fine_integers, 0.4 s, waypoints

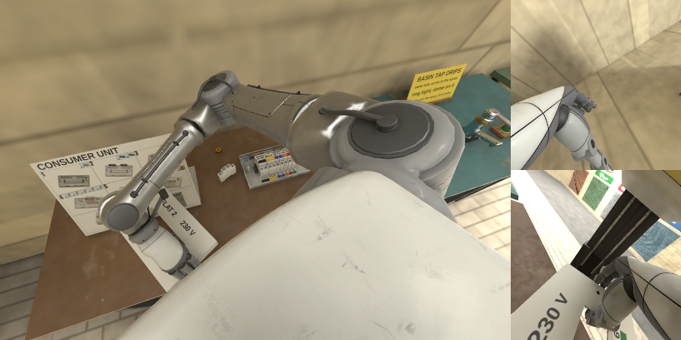R 290 34 148, -12 0 -99, -99 -9 12, 40, tips 14 24 133, 25 80 135, 7 80 135, -11 81 131. L 379 539 670, 84 -53 7, -54 -84 7, 104, tips 9 10 133, 25 -112 135, 6 -113 135, -11 -113 131. Base. Head -43 58. Camera 102 -45 759, 38 -36 -85, -69 -73 0
29043,3372,14752,22495,-20653,-1373,3962,1435,2418,13280,2504,7975,13536,677,8026,13489,-1051,8093,13116,37886,53925,67024,18193,-4549,19166,10370,877,987,13310,2491,-11247,13484,647,-11254,13532,-1139,-11323,13129,0,0,0,-7560,10176

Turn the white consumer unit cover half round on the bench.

30340,-940,14766,26077,-15517,-860,2488,1039,4487,12823,2345,6329,13146,652,7169,13237,-1035,7592,13023,37886,53955,67014,18189,-4563,19175,10370,877,987,13310,2492,-11248,13484,647,-11252,13532,-1140,-11323,13129,1,5,2,-7564,10176
